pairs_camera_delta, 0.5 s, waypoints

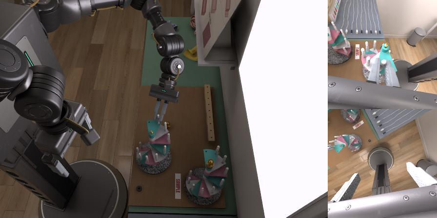R -206 93 624, 1 57 82, -29 79 -54, 110. L -21 33 1053, -26 96 9, -94 -27 19, 12. Base. Camera 1140, -1 -57 -82

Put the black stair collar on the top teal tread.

R: position x=+0 y=+0 z=+0 | L: position x=+3 y=-13 z=-2 rotation rx=+0.1 ry=+0.0 rz=+0.0 grip=+12 | base forward=+0 left=+0 turn_left=+0.0
